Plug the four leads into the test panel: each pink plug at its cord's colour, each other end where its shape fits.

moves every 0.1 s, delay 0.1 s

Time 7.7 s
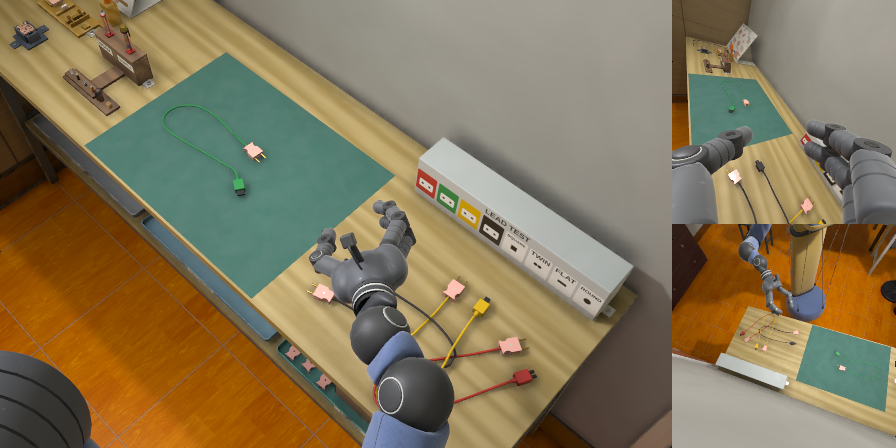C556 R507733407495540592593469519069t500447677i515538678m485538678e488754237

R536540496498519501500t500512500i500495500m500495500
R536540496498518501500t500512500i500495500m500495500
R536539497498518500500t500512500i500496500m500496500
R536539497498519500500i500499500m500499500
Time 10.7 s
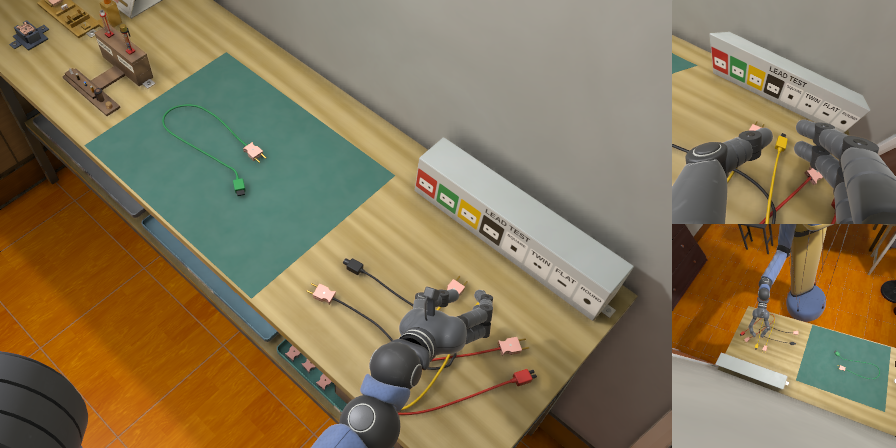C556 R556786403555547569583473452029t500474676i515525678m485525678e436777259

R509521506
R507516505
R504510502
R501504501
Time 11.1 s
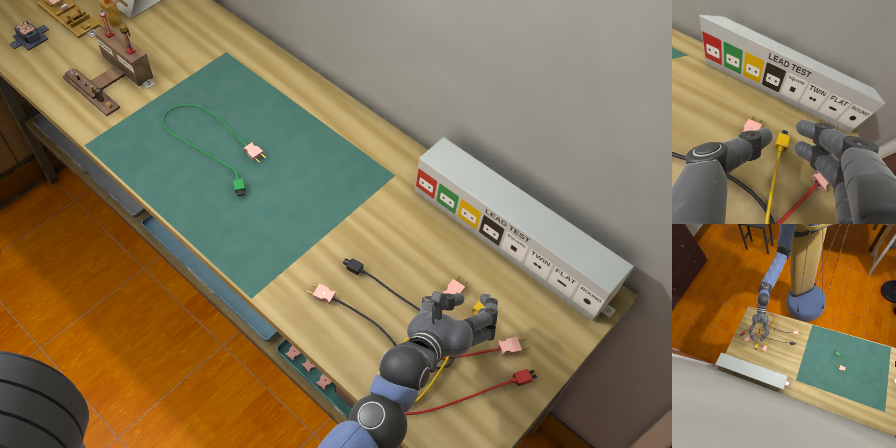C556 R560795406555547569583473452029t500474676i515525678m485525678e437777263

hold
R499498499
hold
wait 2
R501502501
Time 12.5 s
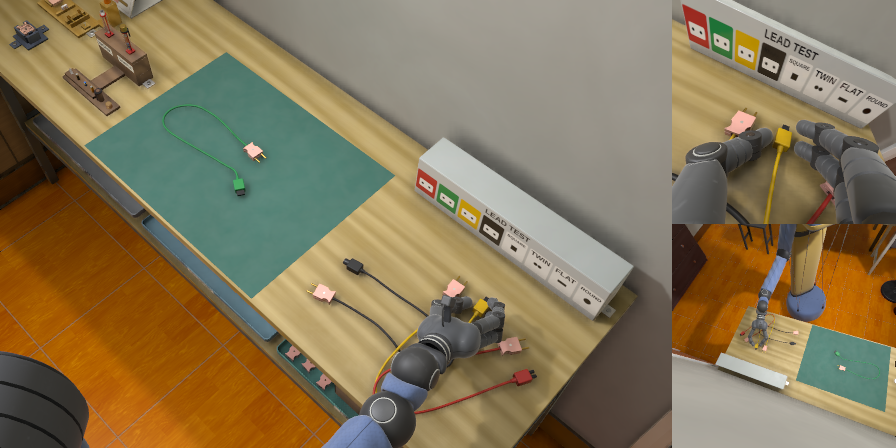C556 R566806409556547568583473451029t500474676i515525678m485525678e441778268

R501503501
hold
hold
hold
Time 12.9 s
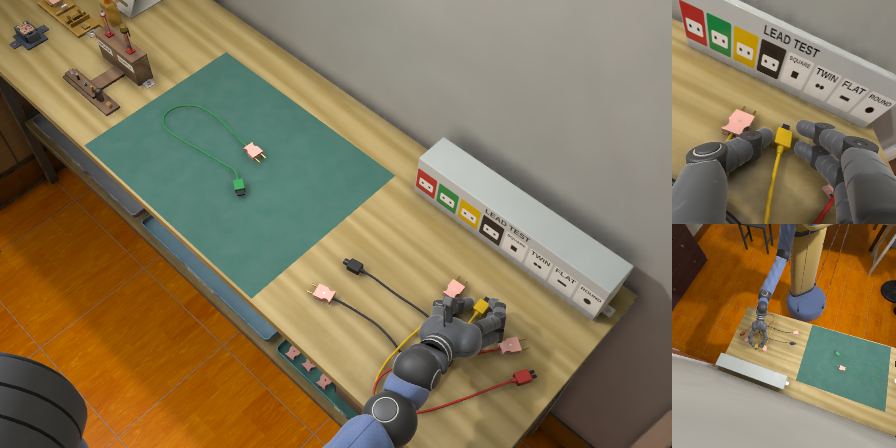C556 R567807410555547568583473451028t500474676i515525678m485525678e441778269

Ri500485497m500485497
Rt500516498i500482494m500482494
Rt500519496i500483494m500483494
Ri500484494m500482492
Rm500482492
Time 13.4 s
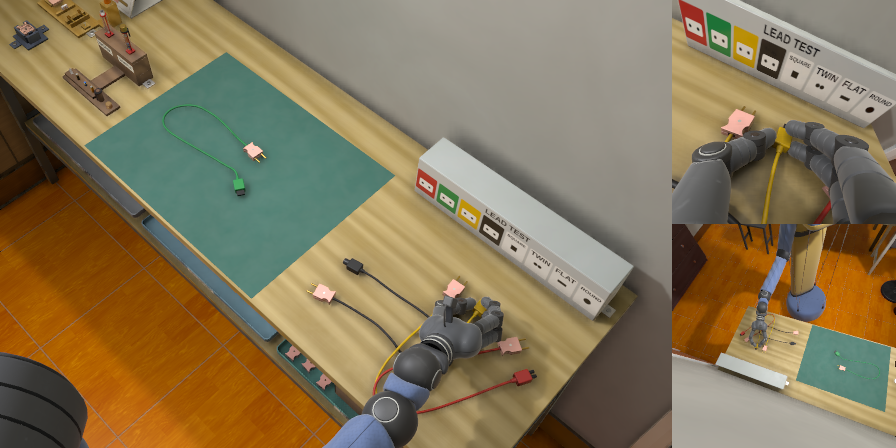C556 R567807410555547568583473451010t500480677i515509673m485517676e441778269

hold
hold
hold
hold
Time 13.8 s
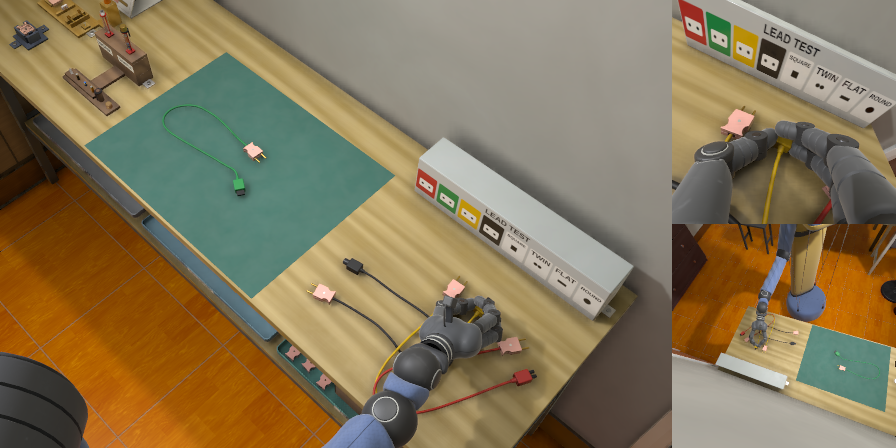C556 R567807410556547568583473451005t500481677i515498669m485517676e441778269

R499494499
R498488498
R497477497
R497470498
R500467505
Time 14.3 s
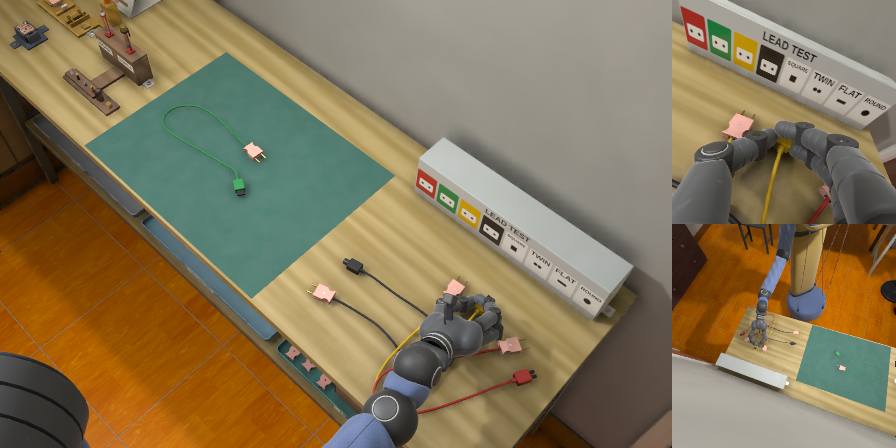C556 R567803409556547568583473451005t500481677i515498669m485517676e441778268

R504471514499501499500
R509479526498502499500
R513488535499502499500
R515497536499502499500e520500534
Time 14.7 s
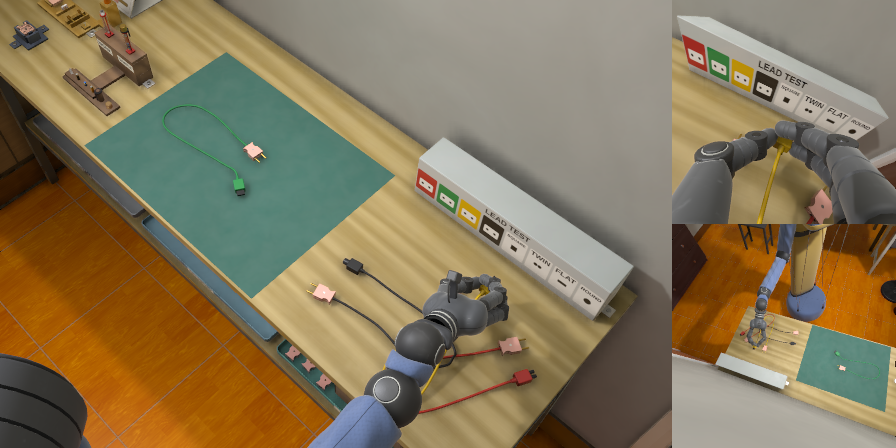C556 R568792413557548567582472451005t500481677i515498669m485517676e445778274

R514504530499502500500e519499529
R512509520
R509511513
R506509506
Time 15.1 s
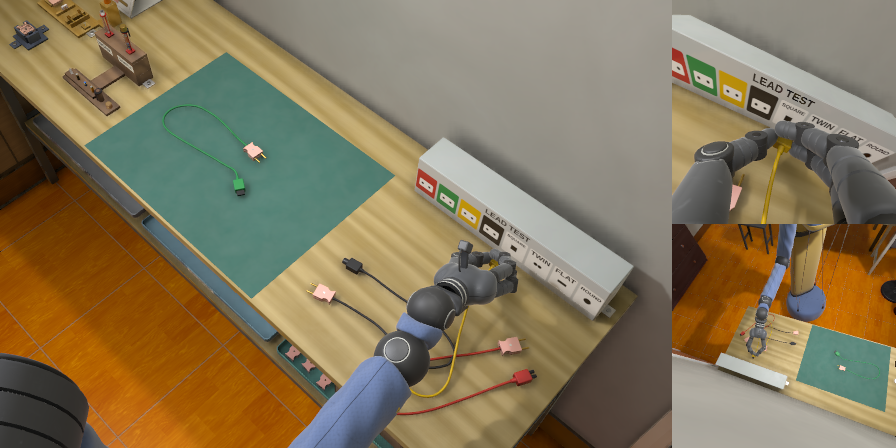C556 R575793428558549565581471449005t500481677i515498669m485517676e452778286

R503505504
hold
R499499500
R499499499
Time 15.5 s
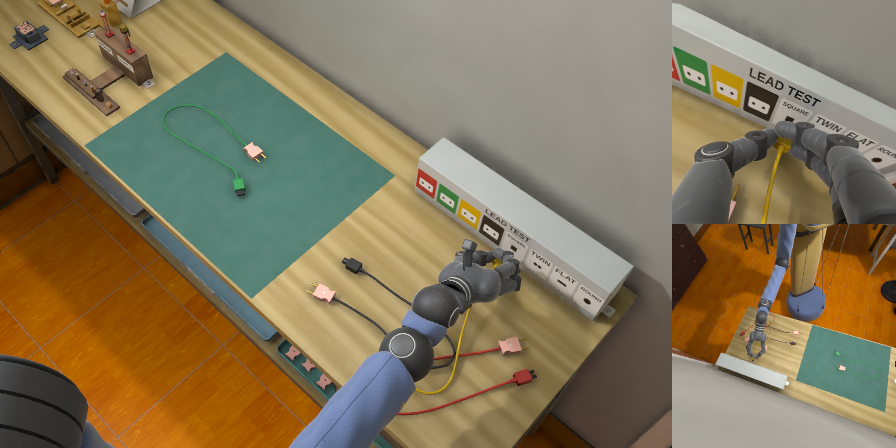C556 R577797430558548565581471449005t500481677i515498669m485517676e454778288

hold
hold
hold
Ri500518508
hold
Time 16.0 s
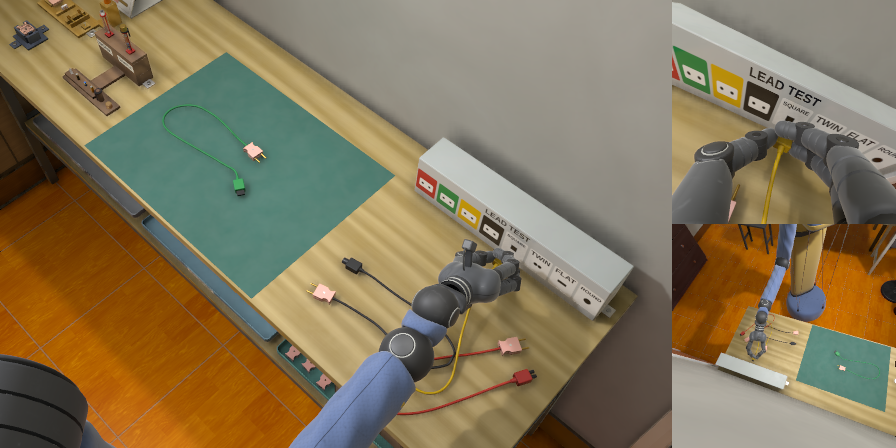C556 R577797430558549565581471449005t500481677i515499670m485517676e454778288

Ri500517507
hold
hold
hold
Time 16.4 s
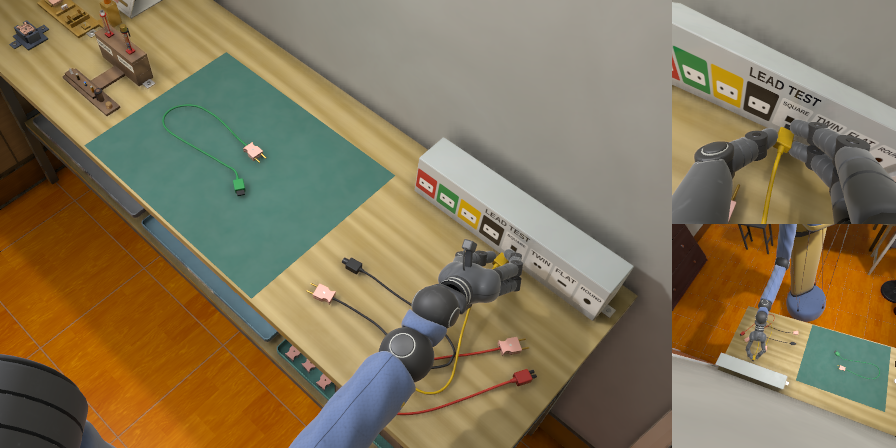C556 R577797430558549565581471449014t500481677i515517678m485517676e454778288

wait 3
Ri500482492
hold
Ri500484492
hold
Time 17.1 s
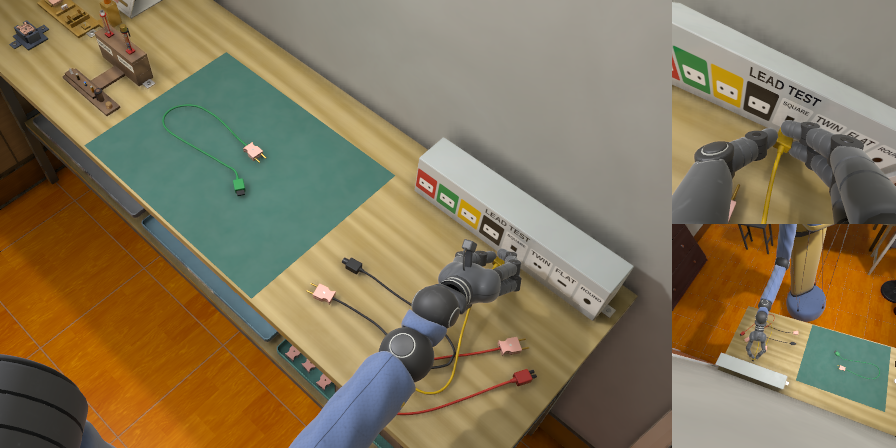C556 R577797430558549565581471449008t500481677i515505673m485517676e454778288

hold
hold
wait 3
R501498501501500498500
R503498504501500497500
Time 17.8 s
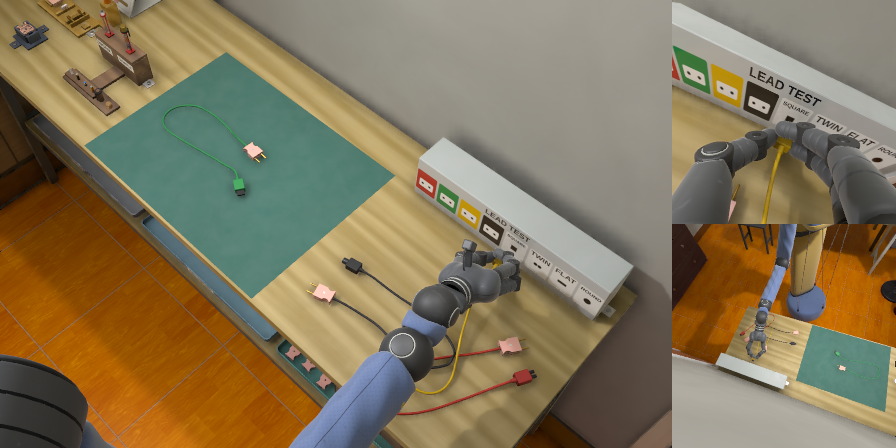C556 R578797430559548565581471449005t500481677i515499669m485517676e454778288

R504499505501500497500
R504499505502500497500
R504499504
R503499503
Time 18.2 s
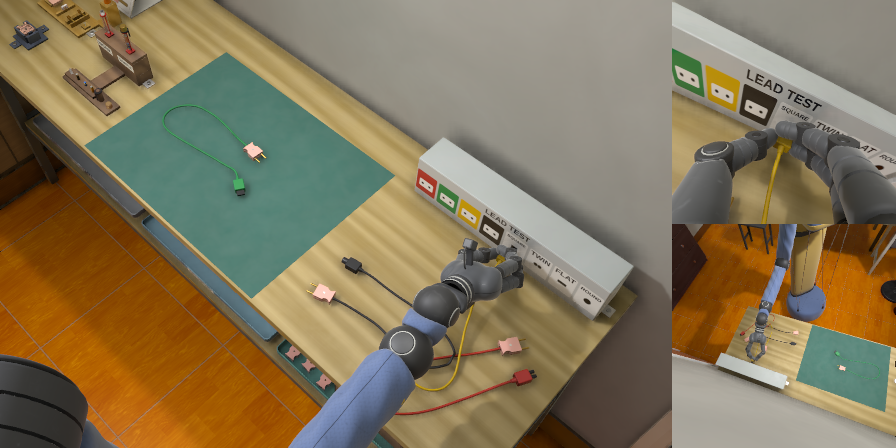C556 R579797433560545566580469448005t500481677i515499669m485517676e454778290

R502499502
R501498502
hold
hold
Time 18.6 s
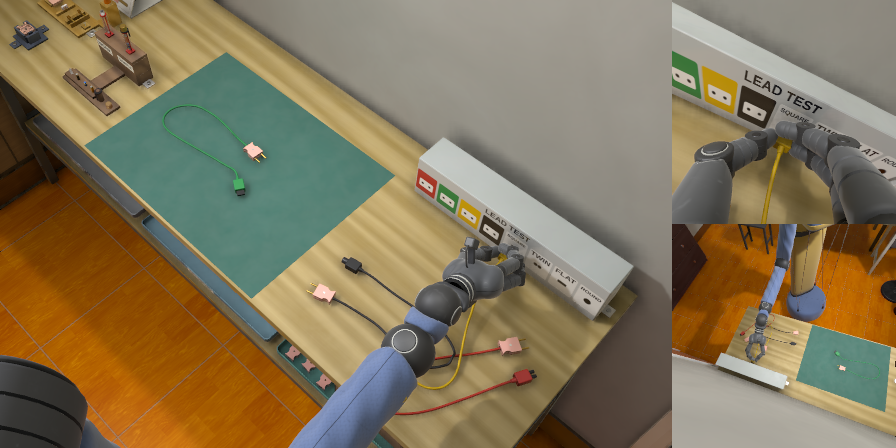C556 R581797434561544566580469448005t500481677i515499669m485517676e455778291

hold
R502498502
R503498503
R504498505
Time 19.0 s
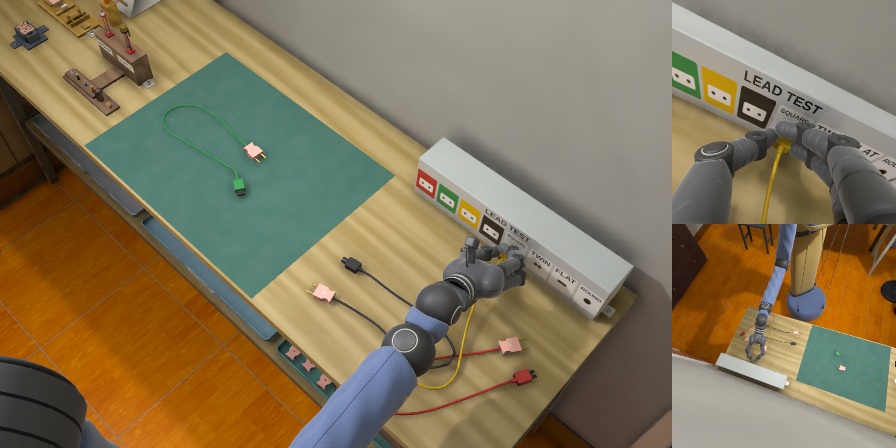C556 R581797434561544566580469448005t500481677i515499669m485517676e455778291

R505498506
R506498506
R506499507
R505499506
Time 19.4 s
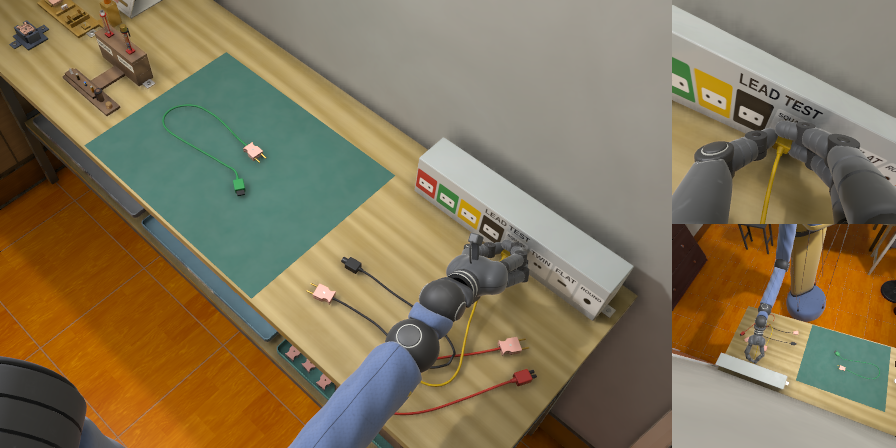C556 R583797436561544566579469448005t500480677i515499669m485516675e457777293

R504499506i500499500
hold
R502499504
hold
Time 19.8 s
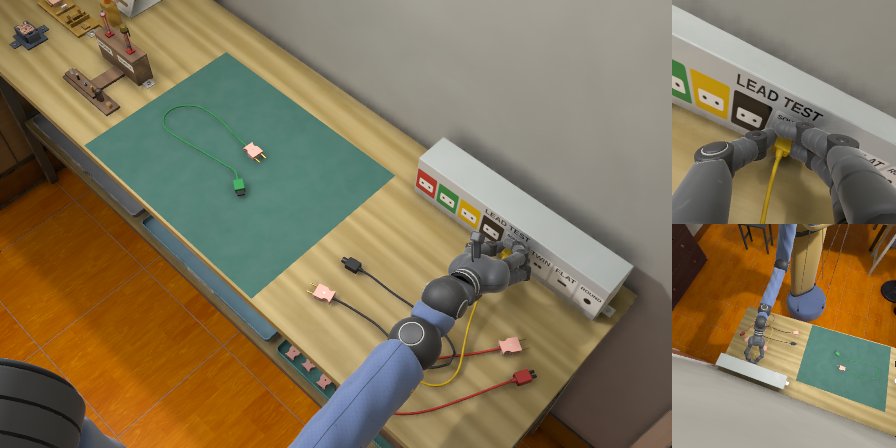C556 R584798437561545566580469448004t500480677i515498669m485516674e458777294

hold
R500498502
R499498500
R498498498
R496497497
hold
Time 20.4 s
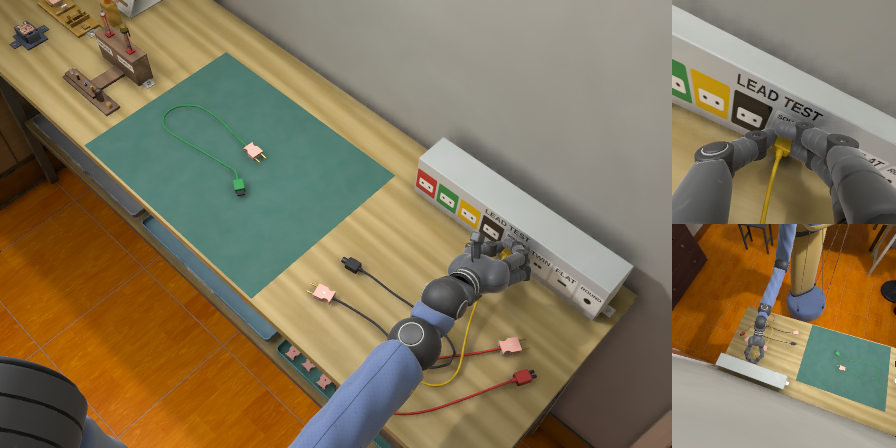C556 R583798436561544566579469448005t500480677i515498669m485517675e458777294

hold
Rt500510497m500486495
R497496498t500503499m500495499
R497495497t500499500i500501500m500501500
R497493497t500498499i500502500m500502499
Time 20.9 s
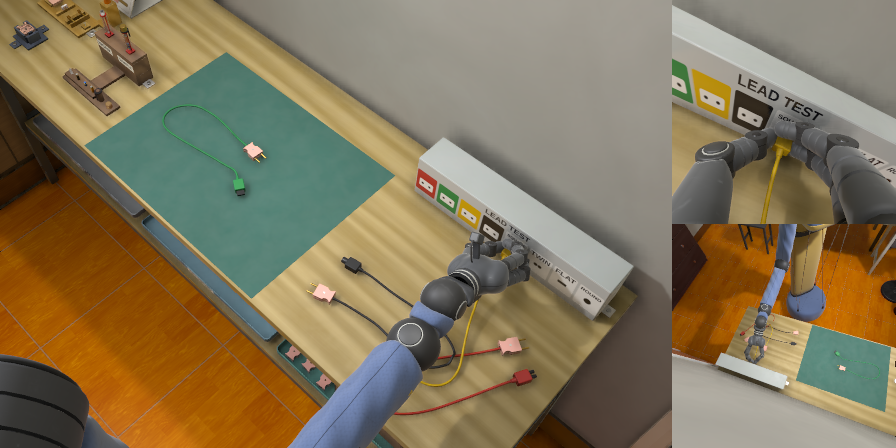C556 R583797436561544566579468448005t500480677i515498669m485517676e457777293

R494489495t500497499i500504500m500503499
R491486492t500496500i500505501m500503500
R483484487499500501500t500495500i500516506m500507502e494501487
R475483482498500503500i500519507m500505502
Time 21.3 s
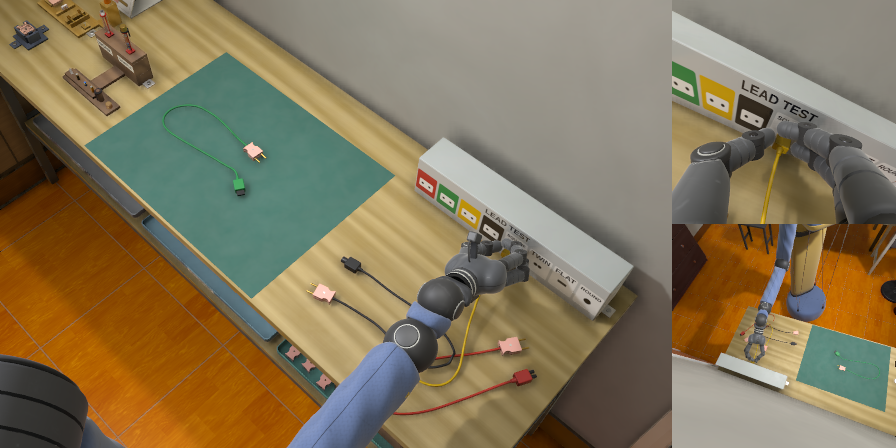C556 R581795435561544566580469448011t500477677i515500669m485520675e456778292

R465486478498501505500i500517507m500502502
R458490476497502506500i500511504
R454492476496502507500i500506502
R454494476495501508500i500504501e474502484
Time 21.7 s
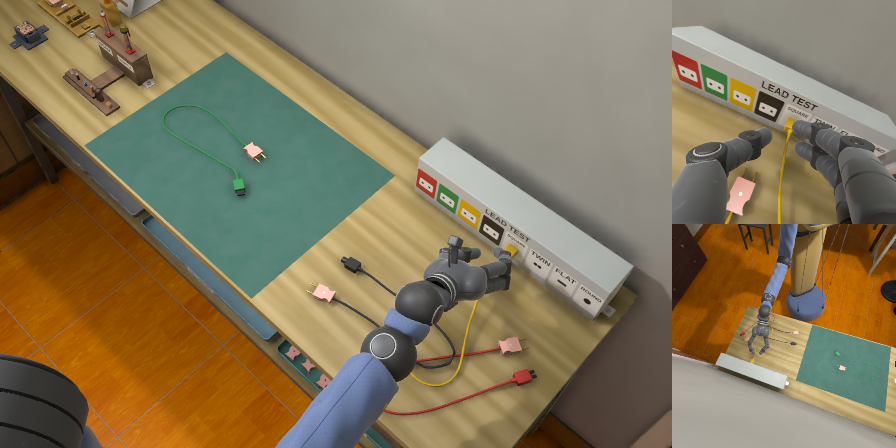C556 R567789426558550564581472448028t500473677i515521677m485525678e446779284

R461499480496501508500e479501487
R471506484497501507500t500501500
R484513491498501504500
R494516497499501502500
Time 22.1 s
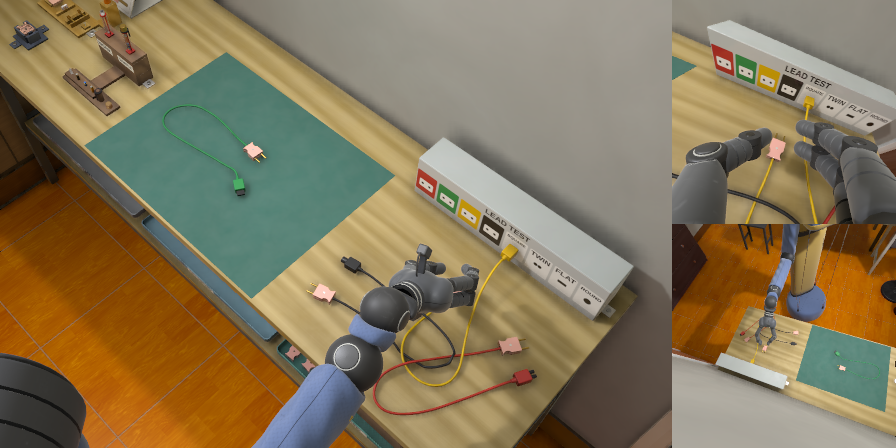C556 R552789419554559560582477448029t500473677i515524678m485525678e436780278

R500515501
R502510501
R502504500
hold
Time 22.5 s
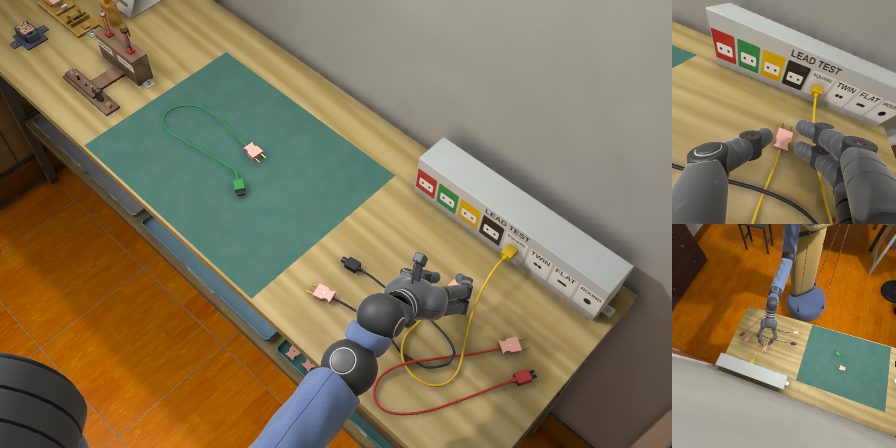C556 R550796418553561559583479448028t500474677i515525678m485525678e434780278

hold
hold
hold
R501503501
R503509502
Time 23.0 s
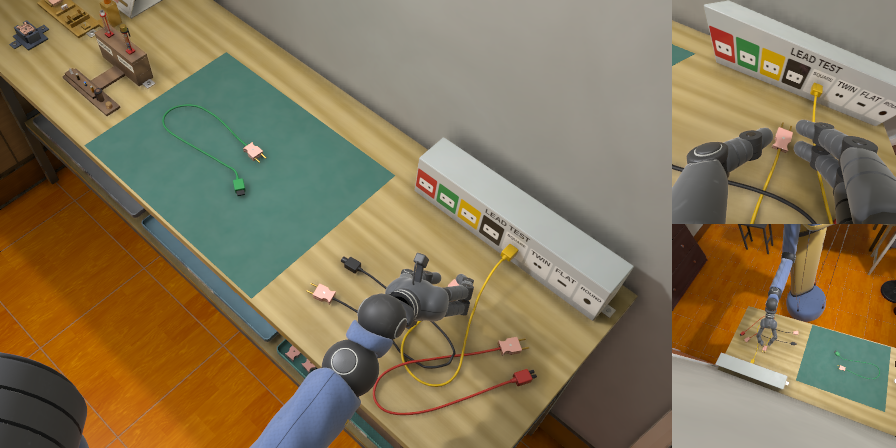C556 R551796418553561559583479448028t500474677i515525678m485525678e435780279

R504514503500501500500
R505517503
R505515503500501500500
R504512502e507500503
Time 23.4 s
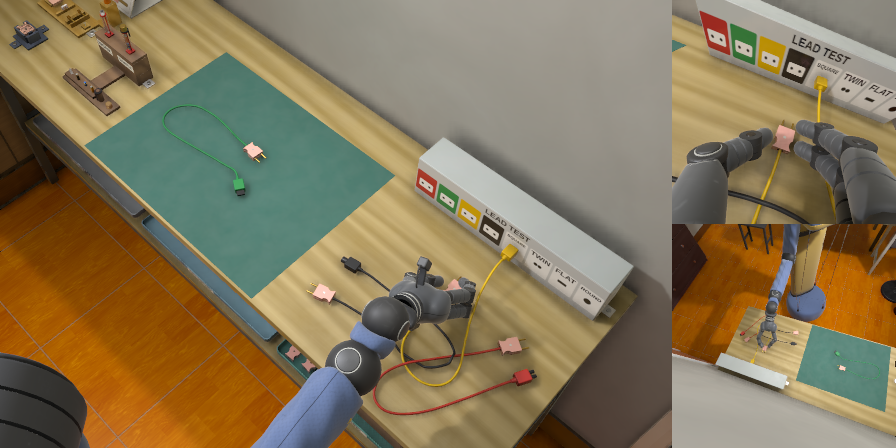C556 R553802419553561558582479447028t500474677i515525678m485525678e435780280

R502507501
R501504500
R500501500
hold
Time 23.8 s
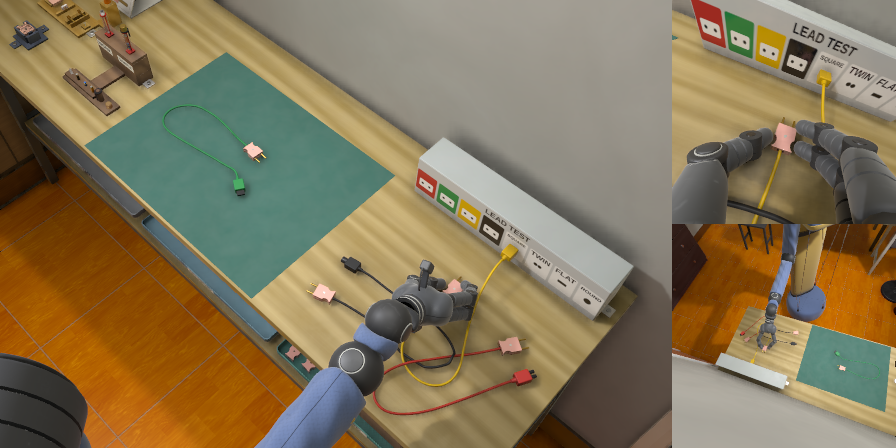C556 R554806420554561558582479447028t500474677i515525678m485525678e437780281

Rt500499500
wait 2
Rt500499500i500484496m500485496
Rt500517498i500482494m500482494
Rt500520495i500482493m500482493
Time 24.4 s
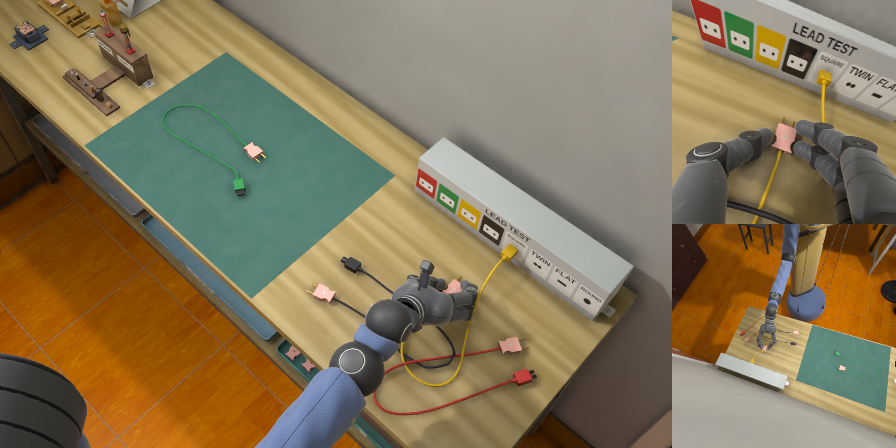C556 R555806420553561558582479446028t500474676i515524678m485524678e437780281

R499500499i500485494m500482492
Rt500514495m500482492
Rm500481492
hold
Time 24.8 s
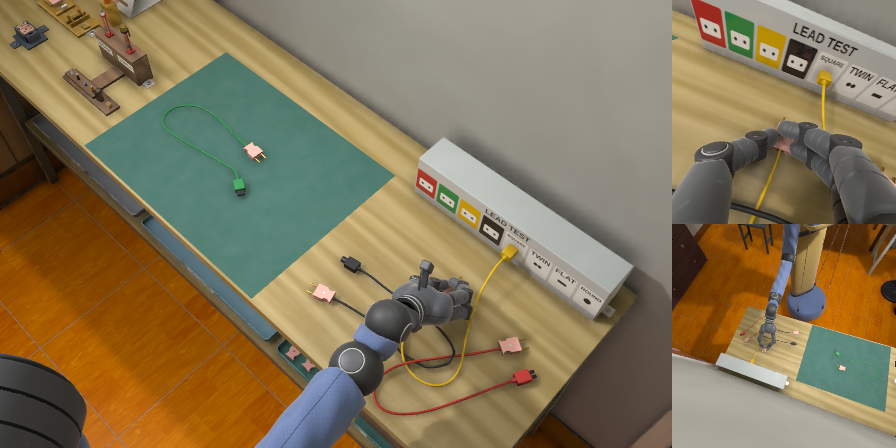C556 R554806420554561558582479447006t500481677i515500670m485517676e437780281

Rt500512496
hold
hold
R498499497
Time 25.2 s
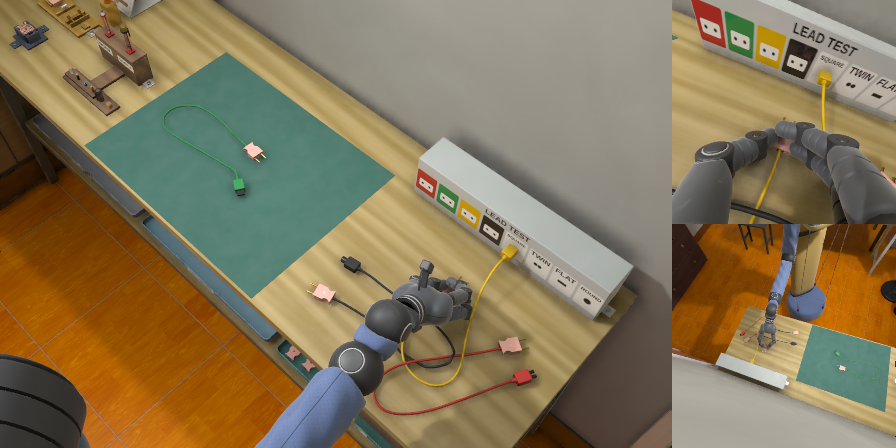C556 R554806420554561558582479447005t500481677i515498669m485517676e437780281

R495498494
R490496489
R486494486
R484489484
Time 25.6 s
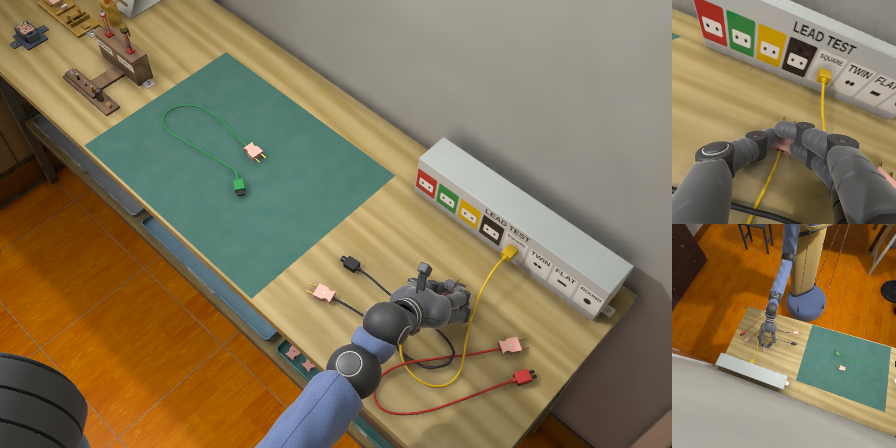C556 R553806418554561558582479447004t500481677i515498669m485518676e435780279

R484483484
R485476486
R488471492
R493471504499500500500e506500505
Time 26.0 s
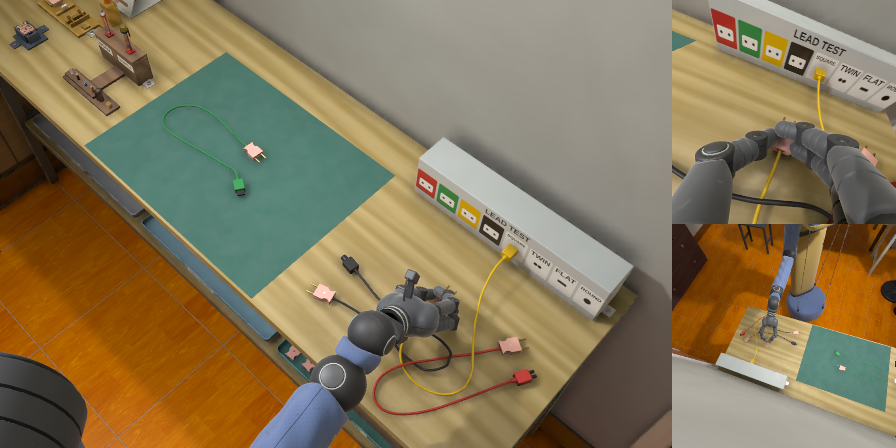C556 R546800412554561558582479446004t500481677i515498669m485518676e429780273

R498476518e515501516
R504483535499499500500e523502530
R508490546499499499500
R511493552499499499500
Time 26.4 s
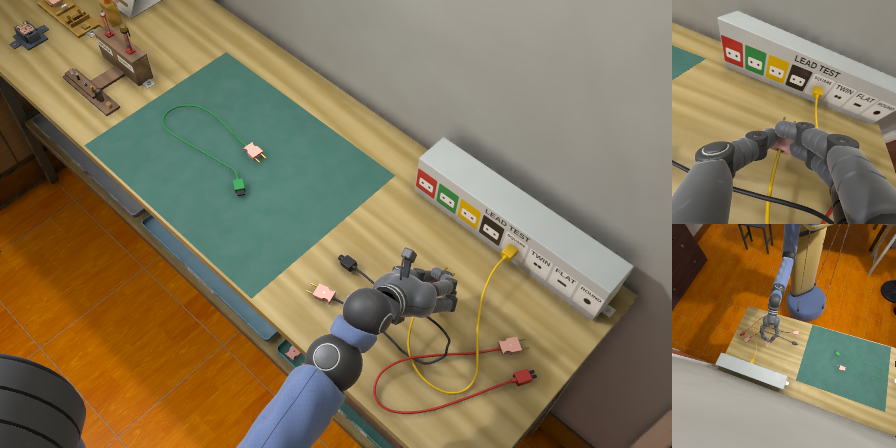C556 R545791419553562558582479447004t500481677i515498669m485518676e434780279

R511495551
R511499545499500500500e526496540
R510504537
R510509525
